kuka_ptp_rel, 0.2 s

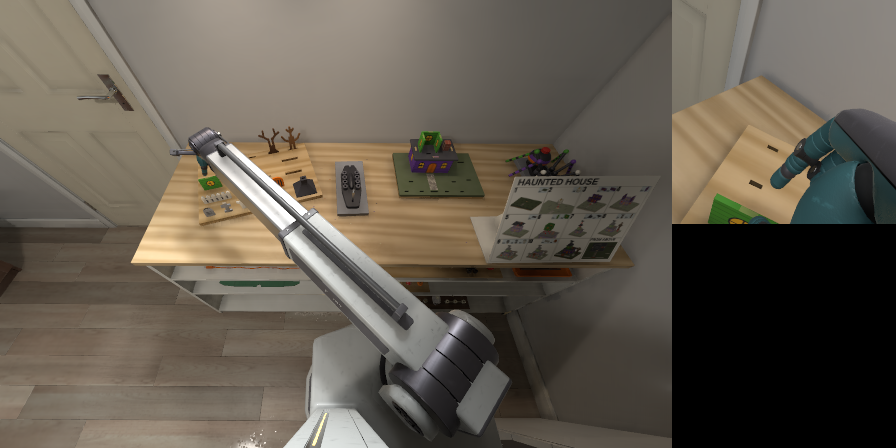R joints -44 89 297 -6 -49 36, 694 644 130, -8 29 -95, 96 27 0, 7, tips 22 27 122, 21 69 123, 5 29 74, -8 26 70, -17 29 63. Torso joints 613. Base. Head 0 57. Camera 24 173 799, 54 0 -84, 0 -100 0

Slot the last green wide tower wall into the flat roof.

PTP_REL {A1 -0.24, A2 -1.30, A3 4.3, A4 0.66, A5 1.66, A6 -0.67}
GRIP(6.8)
